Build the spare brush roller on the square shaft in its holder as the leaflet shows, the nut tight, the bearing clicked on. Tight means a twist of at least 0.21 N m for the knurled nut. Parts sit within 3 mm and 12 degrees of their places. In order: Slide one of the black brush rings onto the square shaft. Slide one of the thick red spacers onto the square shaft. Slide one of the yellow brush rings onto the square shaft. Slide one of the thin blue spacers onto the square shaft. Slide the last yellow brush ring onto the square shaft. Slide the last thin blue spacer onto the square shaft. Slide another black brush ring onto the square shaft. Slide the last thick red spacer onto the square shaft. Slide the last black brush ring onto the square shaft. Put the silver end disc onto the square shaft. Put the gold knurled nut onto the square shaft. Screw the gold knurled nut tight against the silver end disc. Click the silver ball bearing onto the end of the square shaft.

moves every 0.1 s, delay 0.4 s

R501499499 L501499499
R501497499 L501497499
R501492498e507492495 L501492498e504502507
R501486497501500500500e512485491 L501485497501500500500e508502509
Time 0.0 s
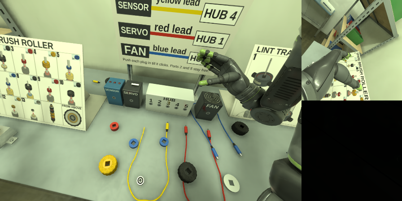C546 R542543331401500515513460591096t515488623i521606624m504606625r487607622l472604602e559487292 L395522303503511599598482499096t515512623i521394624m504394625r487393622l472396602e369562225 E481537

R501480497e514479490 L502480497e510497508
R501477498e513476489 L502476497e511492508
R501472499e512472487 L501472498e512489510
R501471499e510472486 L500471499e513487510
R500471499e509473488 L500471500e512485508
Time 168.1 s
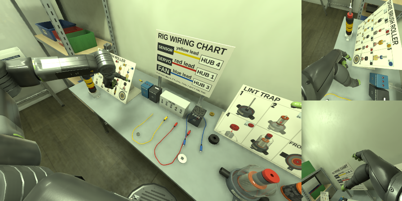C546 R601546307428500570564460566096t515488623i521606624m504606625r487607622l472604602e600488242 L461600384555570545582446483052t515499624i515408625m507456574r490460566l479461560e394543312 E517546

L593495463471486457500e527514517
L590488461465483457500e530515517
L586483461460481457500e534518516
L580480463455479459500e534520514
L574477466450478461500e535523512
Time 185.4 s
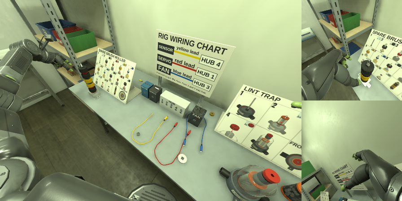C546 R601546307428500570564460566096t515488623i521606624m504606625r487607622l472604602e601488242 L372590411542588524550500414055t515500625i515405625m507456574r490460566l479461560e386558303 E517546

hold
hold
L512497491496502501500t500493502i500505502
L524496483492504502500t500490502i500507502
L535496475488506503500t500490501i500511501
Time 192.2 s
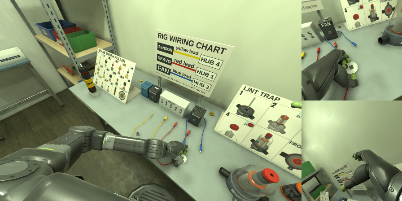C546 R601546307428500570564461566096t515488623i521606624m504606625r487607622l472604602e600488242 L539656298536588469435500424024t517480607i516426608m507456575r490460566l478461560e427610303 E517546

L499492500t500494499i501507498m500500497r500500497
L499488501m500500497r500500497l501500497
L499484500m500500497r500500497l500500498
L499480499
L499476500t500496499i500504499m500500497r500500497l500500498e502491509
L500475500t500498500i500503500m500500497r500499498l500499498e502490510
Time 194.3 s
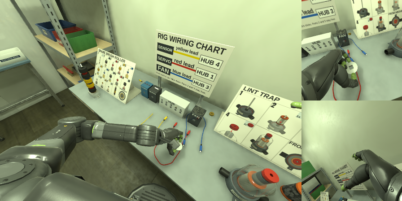C546 R601546307428500570564461566096t515488623i521606624m504606625r487607622l472604602e600488242 L527634309539588475445500416025t516481606i516426608m507456566r490458559l478459554e414598309 E517546

L461483537500488501500
L460483537500487501500e473474492
L461483537500487500500e475474491
L462484536500488500500e477476490
L461485536500488500500
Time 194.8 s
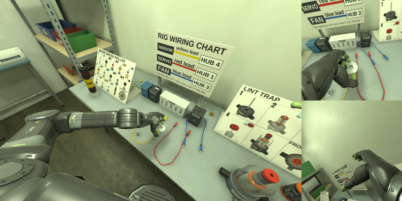C546 R601546307428500570564460566096t515488623i521606624m504606625r487607622l472604602e600488242 L508625328544588484464501407025t516481606i516426608m507456566r490458559l478459554e397586305 E517546

L461485537500487500500
L461485537499487500500
L462485536499488500500
L462485537499489500500
L462484537500490500500
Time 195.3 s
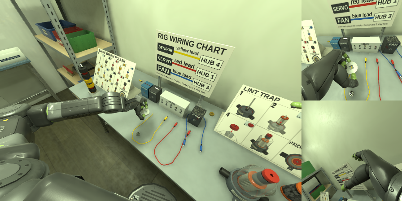C546 R601546307428500570564460566096t515488623i521606624m504606625r487607622l472604602e600488242 L488617348546589494486500401025t516481606i516426608m507456566r490458559l478459554e386574300 E517546

L462484537500490500500
L462483536500490500500
L460482535500490500500
L459483533500490500500
L459483532500490500500
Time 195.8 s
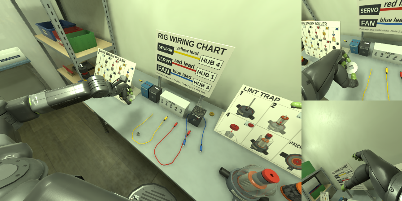C546 R601546307428500570564460566096t515488623i521606624m504606625r487607622l472604602e600488242 L468610367547588501506499400025t516481606i516426608m507456566r490458559l478459554e381567296 E517546

L458483531500489501500e498491500
L457482530500489501500
L456482528501488500500
L456483526501488500500
L454483526501488501500
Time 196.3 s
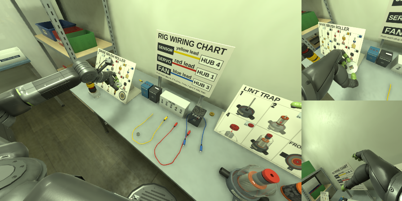C546 R601546307428500570564460566096t515488623i521606624m504606625r487607622l472604602e600488242 L448601385546588509523498403025t516481606i516426608m507456566r490458559l478459554e380563295 E517546

L455483525501488501500
L455483525501487500500i501504498
L455483524501487500500t501497500i501505498m500500499r500500499l500500499
L454484524501487501500
L454484523501486501500t500496499m500499498r500499498l500499498
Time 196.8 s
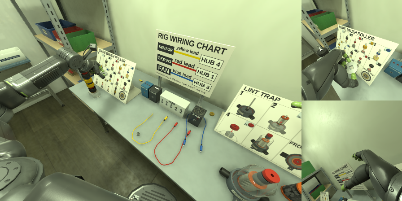C546 R601546307428500570564460566096t515488623i521606624m504606625r487607622l472604602e600488242 L424593400543588519543499410025t516481606i516426608m507456566r490458559l478459554e381561297 E517546

L456486522501487501500t500495499i501505499m500499498
L458487521501487501500t500494498i501506498m500499498r500499498e514493517
L466491517501490501500t500494499
L475494512501492501500m500500499
L487497506l500500499
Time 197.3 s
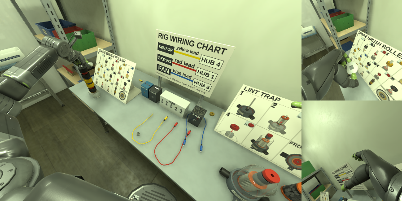C546 R601546307428500570564460566096t515488623i521606624m504606625r487607622l472604602e600488242 L400585412537588529562499422025t517481607i517427607m507455565r490458558l478459552e386560303 E517546

L496498501
Lt500496499i500504499
Lt500497499i500503499m500500501r500500501l501500501
Lm500501502
Lm500501503r500501502l501501502
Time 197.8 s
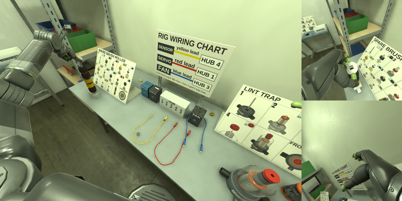C546 R601546307428500570564461566096t515488623i521606624m504606625r487607622l472604602e600488241 L386583419533588534572500431025t517481607i517427607m507455563r490457556l478458551e391558308 E517546

L502498499r500501502l501501502
L503497498
hold
hold
hold
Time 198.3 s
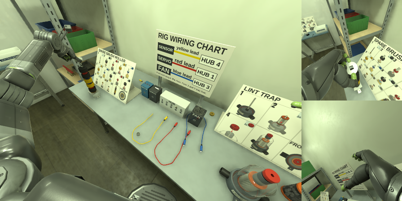C546 R601546307428500570564460566096t515488623i521606624m504606625r487607622l472604602e600488242 L386583420532588534572500431024t517481607i517427607m507456565r490458558l478459552e391558308 E517546

L500503499
L500509499
L500515498499500499500
L501517498
L501518499500500500500
